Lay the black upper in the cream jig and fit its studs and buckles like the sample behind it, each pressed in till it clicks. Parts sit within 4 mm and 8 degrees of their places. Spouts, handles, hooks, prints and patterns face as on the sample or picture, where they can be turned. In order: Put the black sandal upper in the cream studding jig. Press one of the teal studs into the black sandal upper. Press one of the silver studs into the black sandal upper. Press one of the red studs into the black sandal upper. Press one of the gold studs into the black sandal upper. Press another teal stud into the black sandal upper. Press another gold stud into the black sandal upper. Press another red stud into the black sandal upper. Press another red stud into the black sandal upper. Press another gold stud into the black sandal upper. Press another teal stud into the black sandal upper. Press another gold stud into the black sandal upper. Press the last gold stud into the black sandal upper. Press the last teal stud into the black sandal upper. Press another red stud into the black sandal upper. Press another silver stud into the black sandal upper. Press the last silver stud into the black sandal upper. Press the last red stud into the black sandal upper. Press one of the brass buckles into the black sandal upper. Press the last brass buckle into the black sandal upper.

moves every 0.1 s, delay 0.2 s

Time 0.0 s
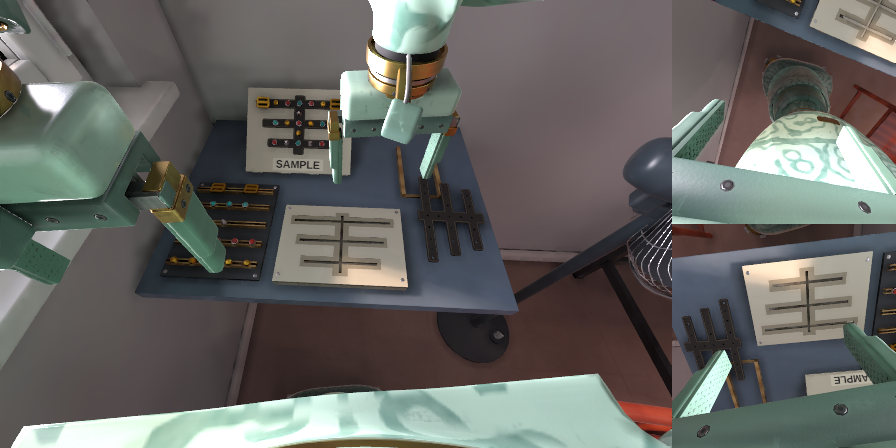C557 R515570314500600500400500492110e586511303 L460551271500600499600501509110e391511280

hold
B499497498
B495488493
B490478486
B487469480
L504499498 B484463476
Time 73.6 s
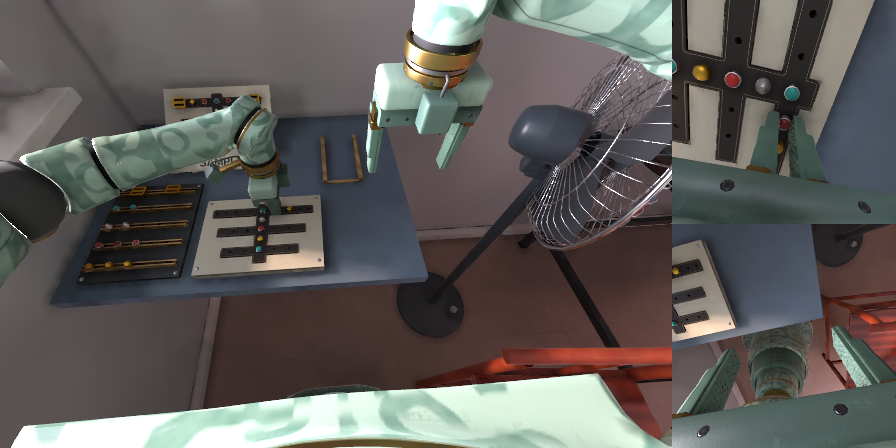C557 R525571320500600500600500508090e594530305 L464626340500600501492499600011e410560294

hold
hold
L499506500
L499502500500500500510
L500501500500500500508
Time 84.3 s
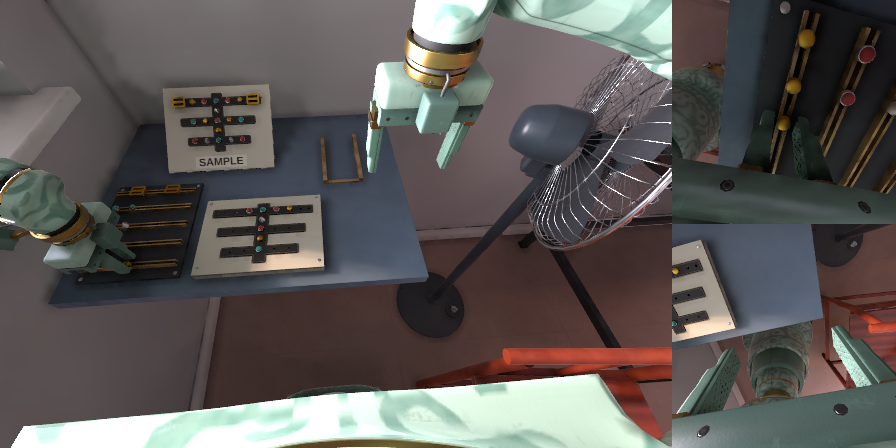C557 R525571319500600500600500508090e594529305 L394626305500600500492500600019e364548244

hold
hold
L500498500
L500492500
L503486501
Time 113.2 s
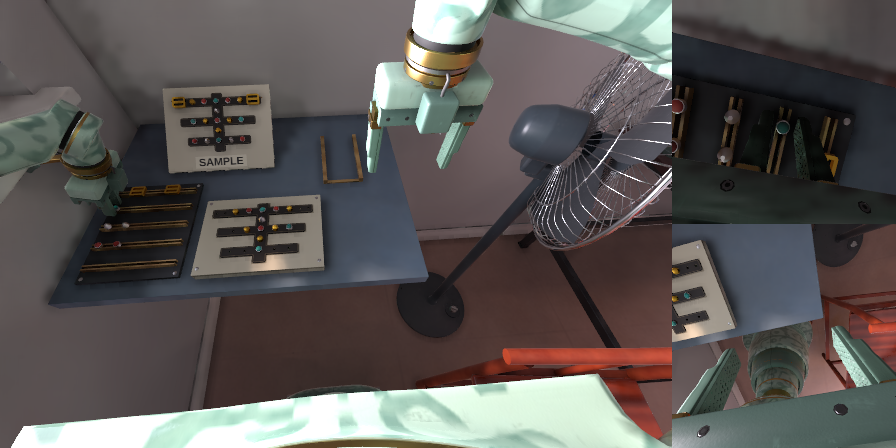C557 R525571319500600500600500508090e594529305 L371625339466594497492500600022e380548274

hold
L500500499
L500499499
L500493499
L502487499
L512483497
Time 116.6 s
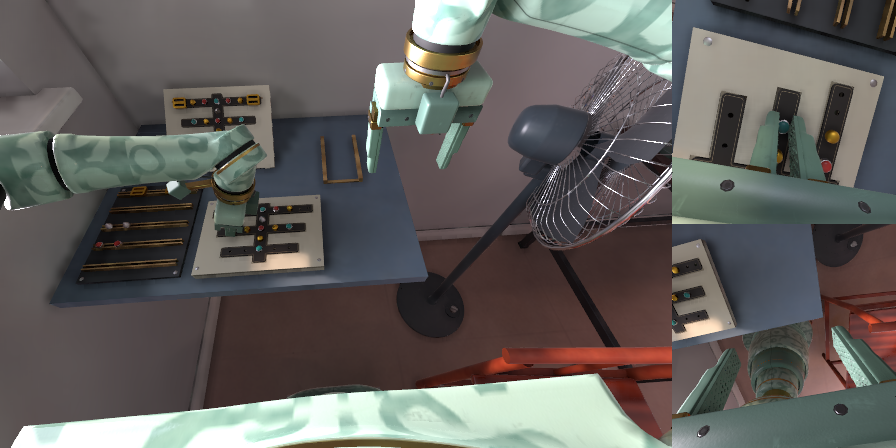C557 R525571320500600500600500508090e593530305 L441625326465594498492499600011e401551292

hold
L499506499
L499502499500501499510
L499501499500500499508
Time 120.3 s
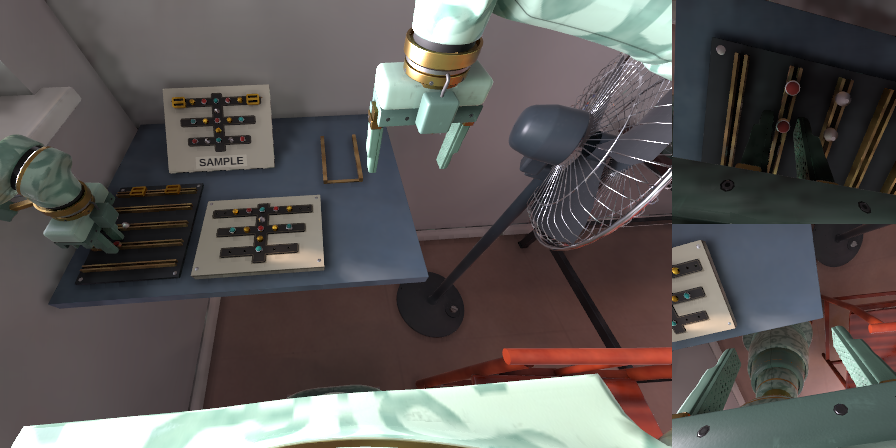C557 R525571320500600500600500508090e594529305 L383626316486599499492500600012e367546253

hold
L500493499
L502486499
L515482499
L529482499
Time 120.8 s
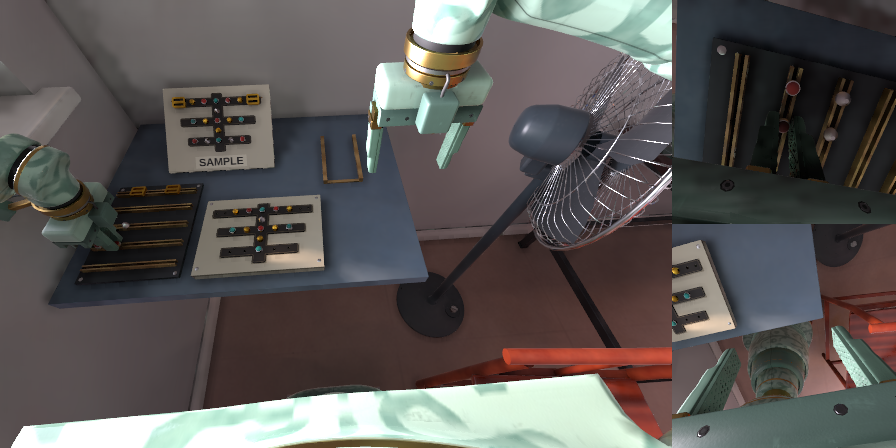C557 R525571319501600500600499508090e594529305 L383624316487599499492500600011e367545253

L542488499
L551496498
L553500498
L554500498
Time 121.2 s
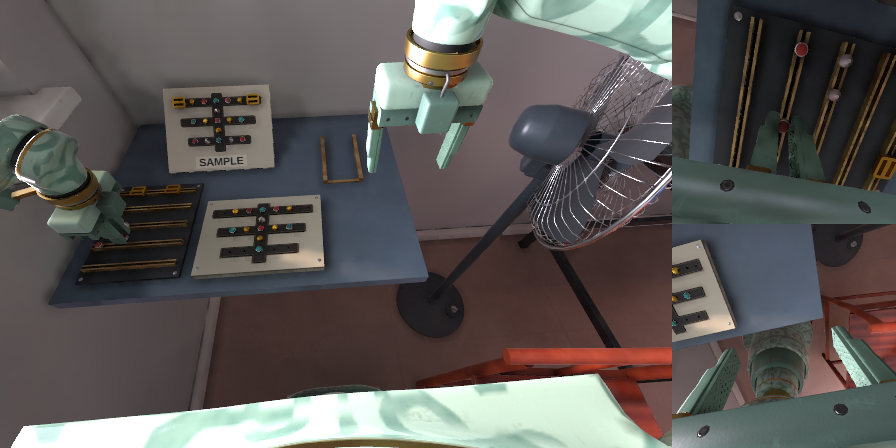C557 R525571320501600500600499508090e594529305 L397618316486599499492500600011e369544259

L554500499
L554500499
L554499498
L553499498
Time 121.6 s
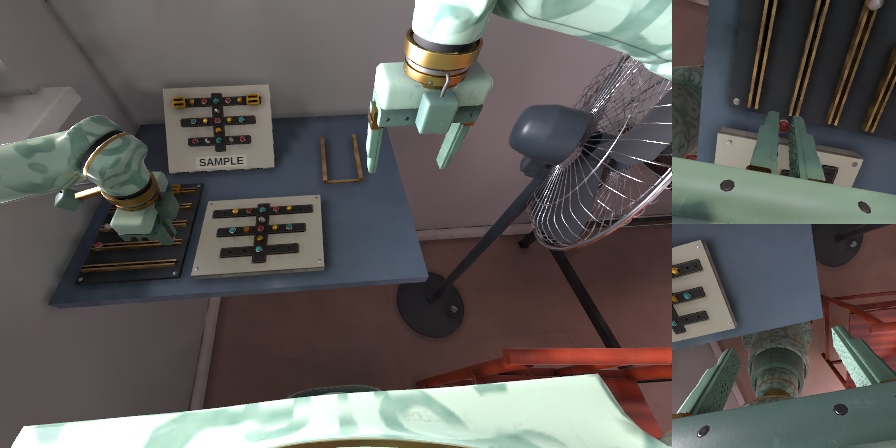C557 R525571320501600500600499508090e594529305 L421618316486599499492500600011e378547272

L553500498
L553500498
L553499498
L553499498
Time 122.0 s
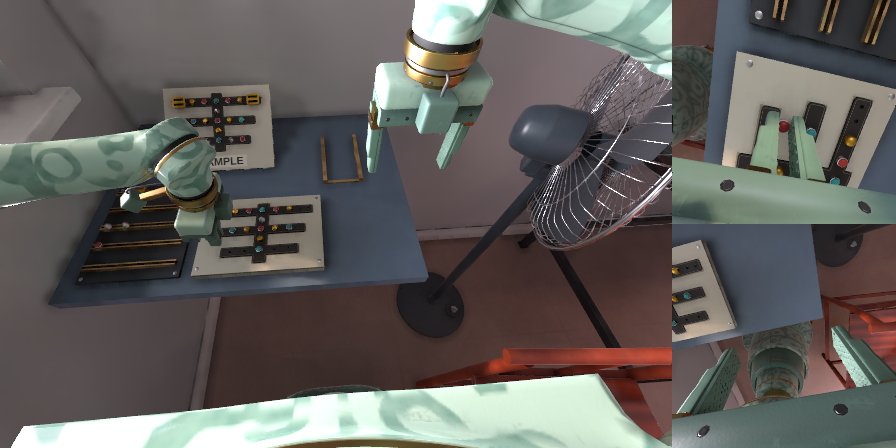C557 R525571320501600500600499508090e594529305 L445618315486599499492499600011e392550286

L550501498499500499500
L544503498
L528508499
L512511500
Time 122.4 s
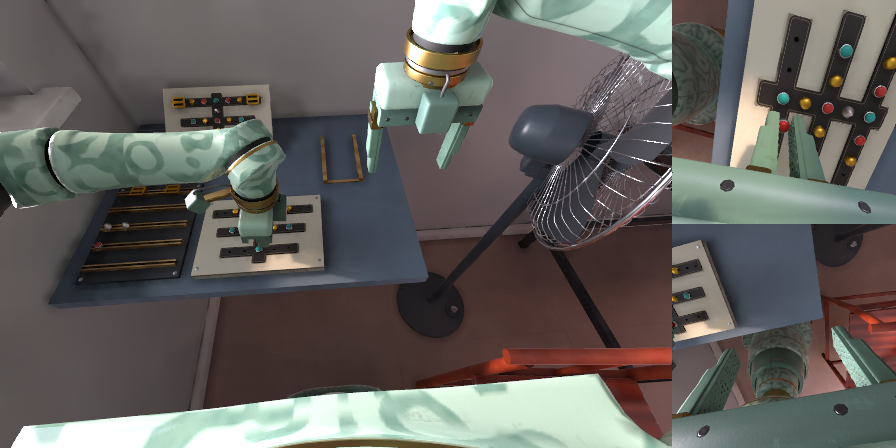C557 R525571320501600500600499508090e593529305 L467618315486599498492500600011e409552295

L503507500
hold
hold
L499503499
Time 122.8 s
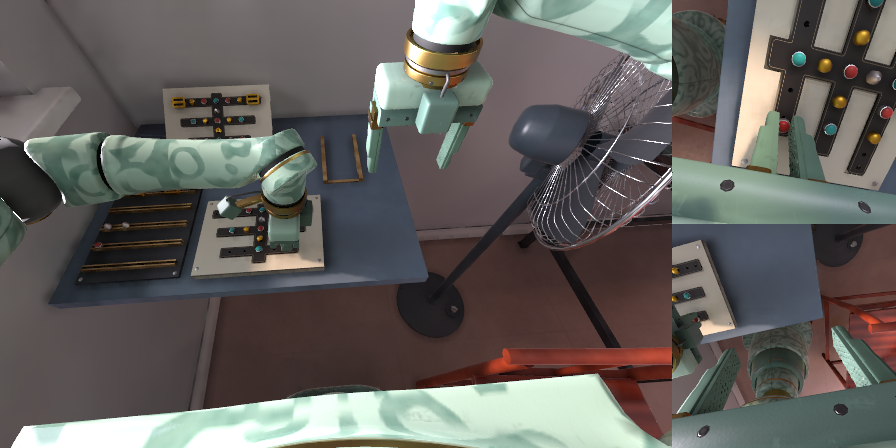C557 R525571320501600500600499508090e594529305 L473622315486599499492500600011e413554296

L498506499
L498507500e499508498
L499507500
L500510500
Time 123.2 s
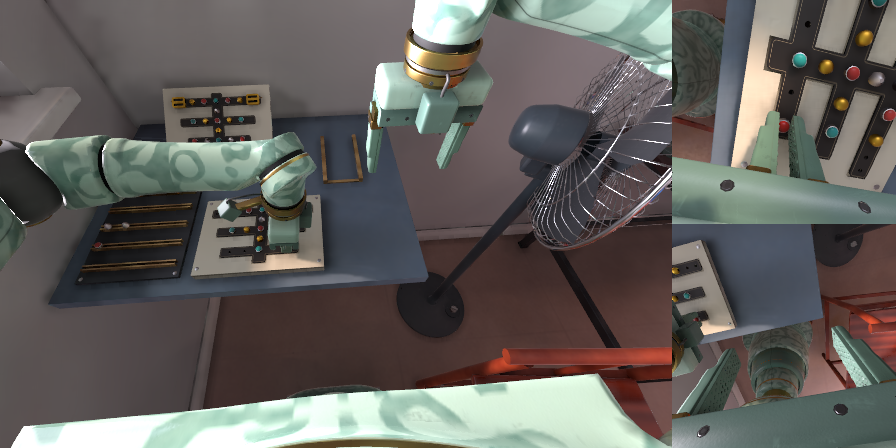C557 R525571320500600500600500508090e594529305 L472624315486599499492500600011e412556296

L500513500
L500513500
L499512500500500500500
hold
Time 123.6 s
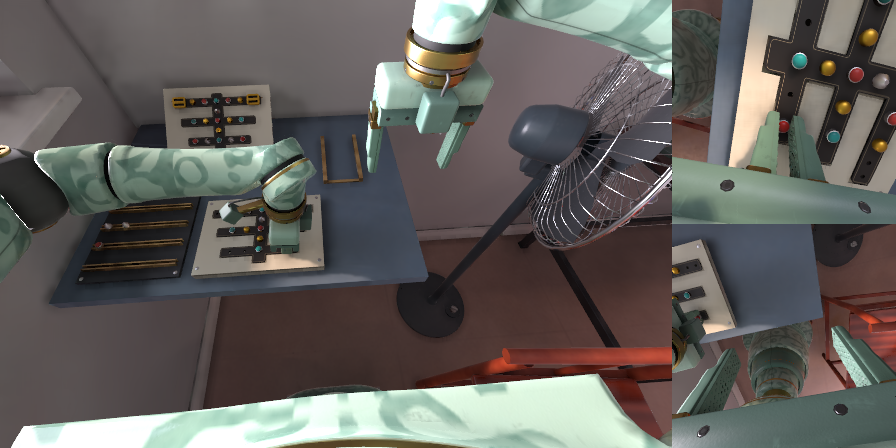C557 R525571320500600500600500508090e594530305 L472626316486599499492500600011e412558296

hold
L499506500
L499502500500500500510
L500501500500500500508
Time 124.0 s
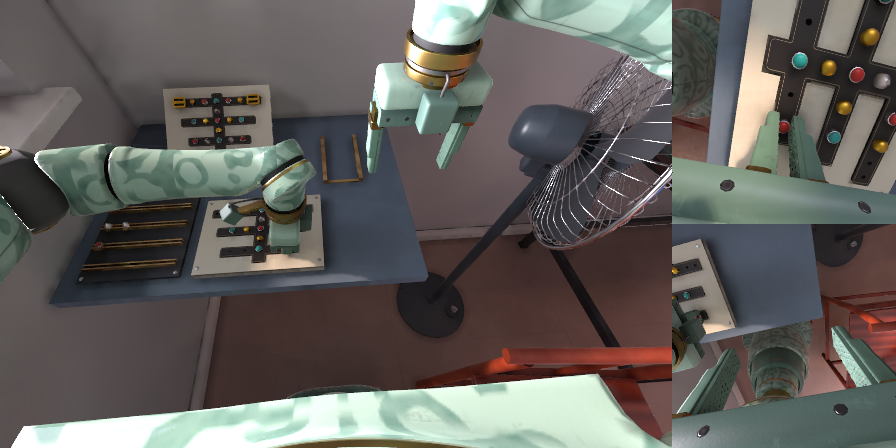C557 R525571320500600500600500508090e594530305 L472625316486599499492500600011e412557296

L500500499
L500494499
L497487499
L484483502
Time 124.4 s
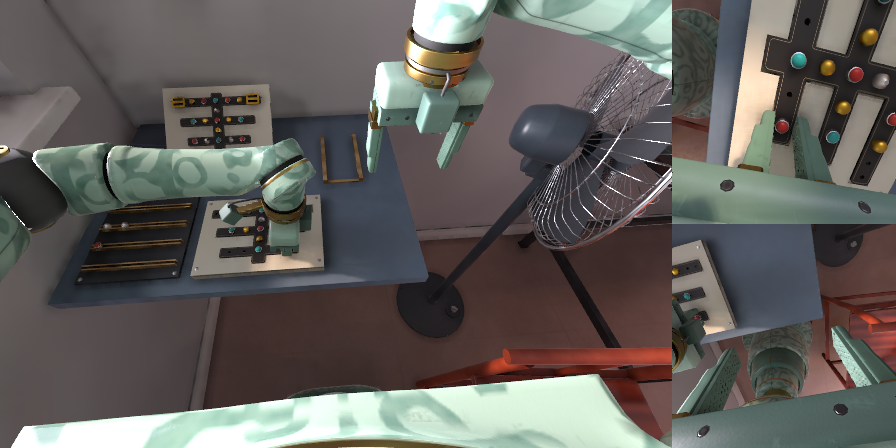C557 R525571319500600500600500508090e594529305 L472624315486599499492500600019e412557295

L470484504
L457490507500500500503
L450497508
L447500508
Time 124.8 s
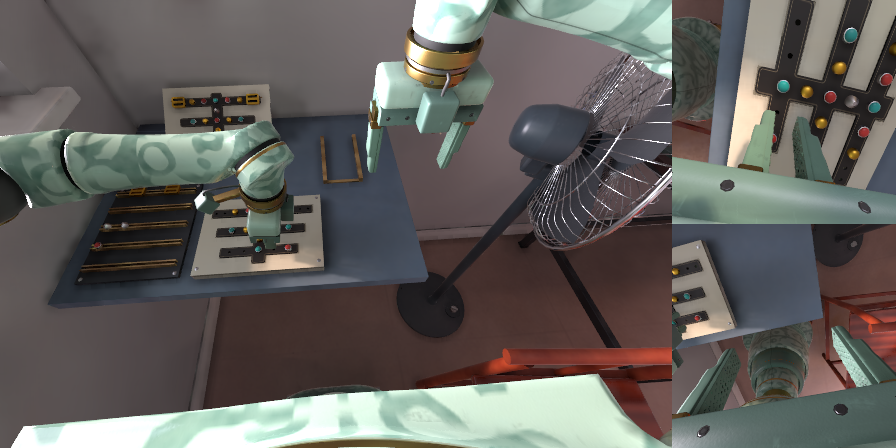C557 R525571319500600500600500508090e594529305 L460618317487599499492500600020e402551292

L447500508
L447500507500500501500
L447500508
L447499508
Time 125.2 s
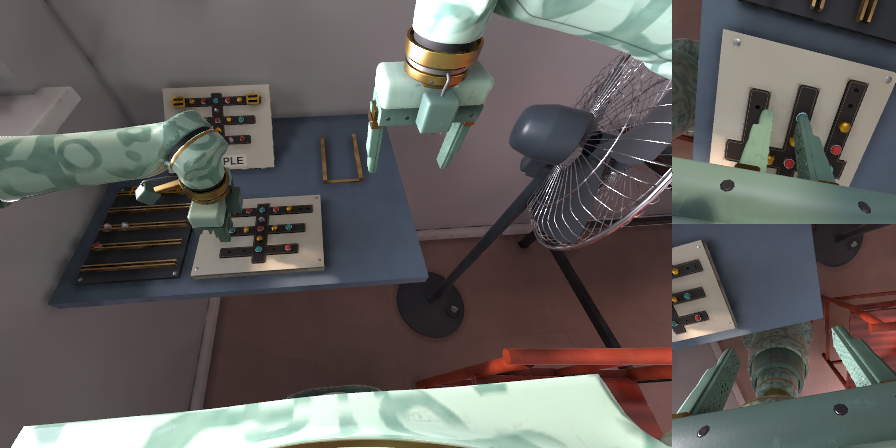C557 R525571319500600500600500508090e594529305 L440618320487599499492500600022e390549284

L447499508
L447500508
L448500508
L448499508
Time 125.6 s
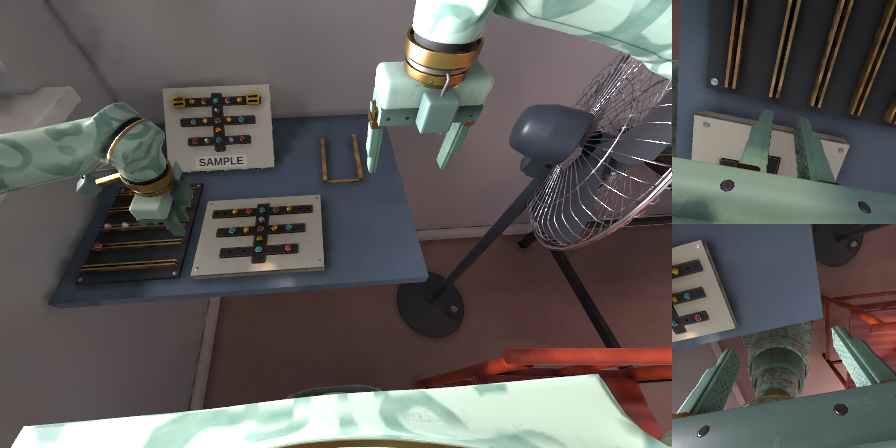C557 R525571319500600500600500508090e594529305 L413618323487599499492500600022e377545271

L448499508
L450500507
L456501506501500501500
L471505504
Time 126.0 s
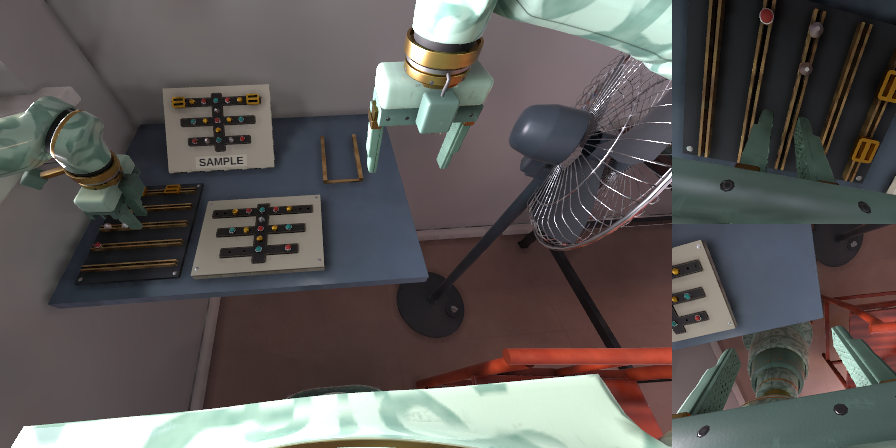C557 R525571319500600500600500508090e594529305 L390618327487599498492501600022e372544263

L486509502
L496506501
hold
hold
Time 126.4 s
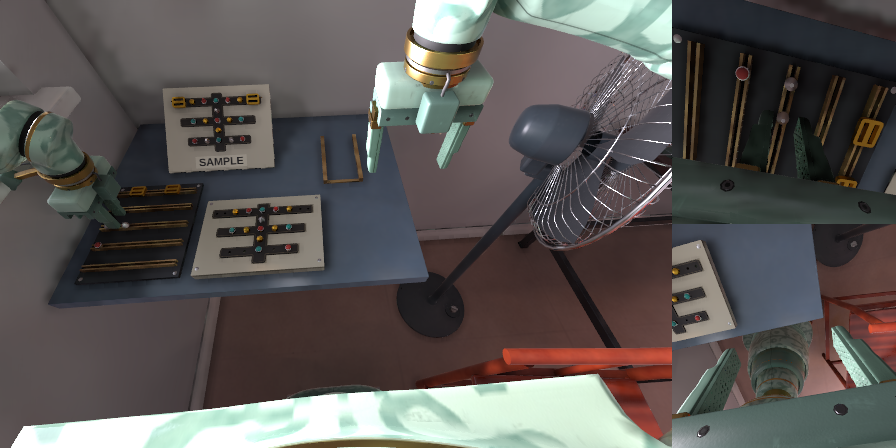C557 R525571319500600500600500508090e594529305 L382621328486599499492500600022e371545262

hold
L500507500
L499513500
L499511499
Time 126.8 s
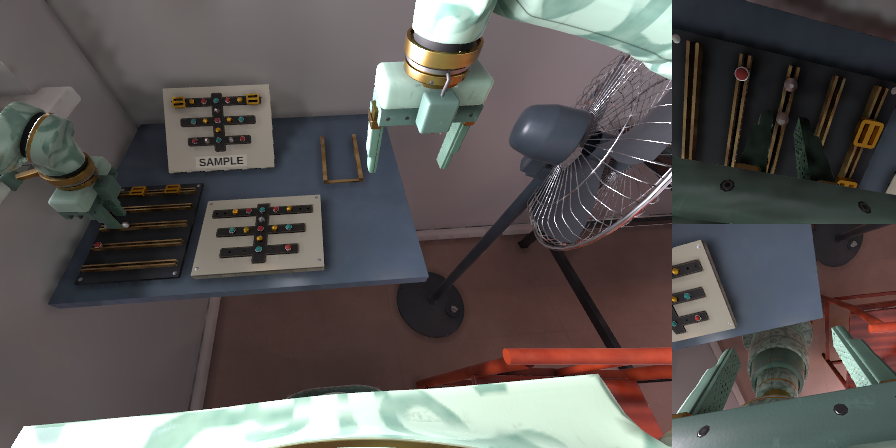C557 R525571319500600500600500508090e594529305 L382622328486599499492500600022e371546263

L500505499
hold
L500500500
L500500500500500500478
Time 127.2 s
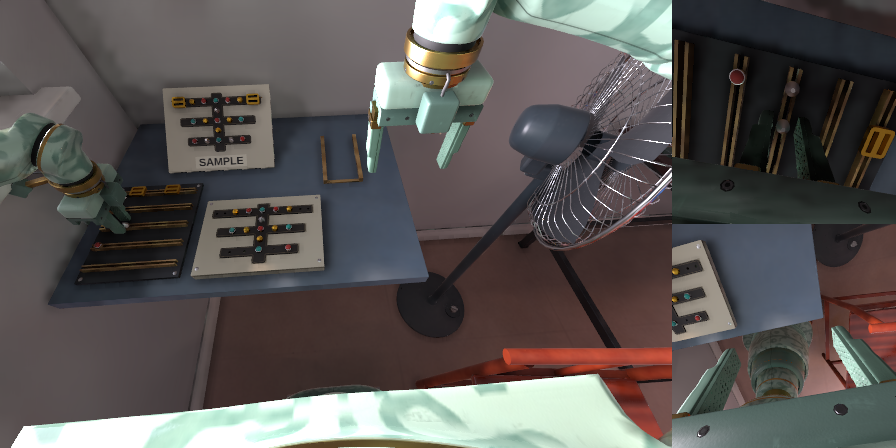C557 R525571319500600500600500508090e594529305 L382626328486599499492500600022e372547263

hold
hold
hold
L500498499
L500493499
